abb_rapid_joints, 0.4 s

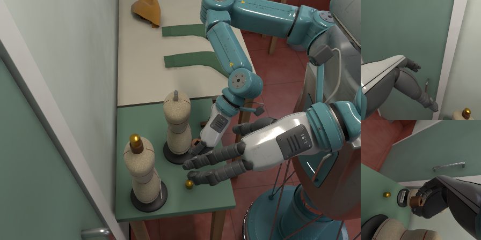R joints 107 29 -100 130 46 -74 42, 453 -42 208, 42 -28 -86, 52 86 -2, 26, tips 15 26 124, 24 67 125, 7 68 125. L joints 18 141 33 124 94 -49 122, 463 202 558, 59 -46 -67, -74 -64 -21, 96, tips 15 12 123, 21 -106 124, 4 -106 125. Torso joints 276. Base. Camera 535 466 967, -4 -62 -78, -99 12 -4
T_ROB_R: MoveAbsJ [107.2,28.6,-100.2,130.0,45.7,-73.6,42.0], vmax, fine, tool0;
T_ROB_R: g_MoveTo 26.4;
T_ROB_R: Set_thumb [15.2,25.8,123.8];
T_ROB_R: Set_index [24.2,66.7,125.3];
T_ROB_R: Set_middle [6.6,67.7,124.9];
T_ROB_L: MoveAbsJ [18.2,140.7,32.5,124.1,94.3,-49.4,122.2], vmax, fine, tool0;
T_ROB_L: g_MoveTo 96.0;
T_ROB_L: Set_thumb [15.1,11.9,123.1];
T_ROB_L: Set_index [21.2,-105.6,124.3];
T_ROB_L: Set_middle [4.1,-106.2,125.3];
Set_torso [276.3];
Set_base [0.0,0.0,0.0];

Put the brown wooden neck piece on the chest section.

T_ROB_R: MoveAbsJ [117.3,49.0,-92.7,125.9,77.8,-54.6,-0.9], vmax, fine, tool0;
T_ROB_R: g_MoveTo 11.4;
T_ROB_R: Set_thumb [16.2,42.8,119.8];
T_ROB_R: Set_index [22.8,57.5,123.0];
T_ROB_R: Set_middle [6.3,60.4,122.7];
T_ROB_L: MoveAbsJ [18.1,140.8,32.5,124.1,94.2,-49.3,122.4], vmax, fine, tool0;
Set_base [-0.1,0.3,0.0];
